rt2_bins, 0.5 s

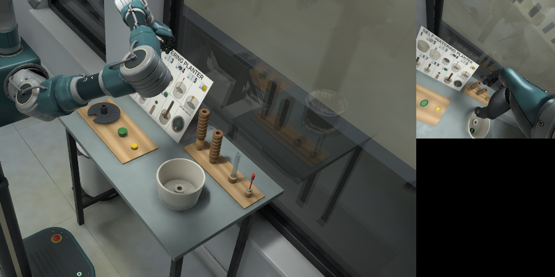R 486 -100 488, -1 0 -100, 100 -4 -1, 61, tips 15 8 124, 24 83 126, 6 86 125, -10 40 66, -22 38 60. Base. Camera -267 -1147 1313, 52 52 -68, 77 -62 12

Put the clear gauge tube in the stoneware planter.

0 167 70 68 129 128 109 142 128 131 128 128 126 128 128 123 128 128 128 128 128 128 128 128 128 128
